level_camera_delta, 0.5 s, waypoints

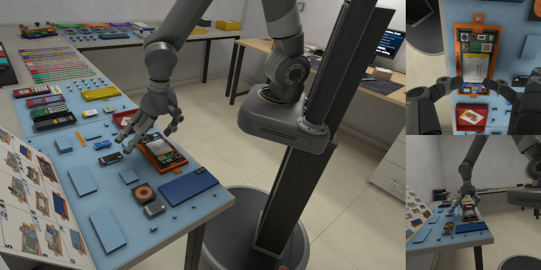R -98 477 671, -1 100 0, -79 -1 -62, 39, tips 0 -32 159, 30 123 159, 0 30 161, -30 124 158. Base. Camera 534, 6 56 83, 99 -10 0

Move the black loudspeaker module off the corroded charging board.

R482525547498500500486t500508498i500502498m500494499r500501499 B500500500
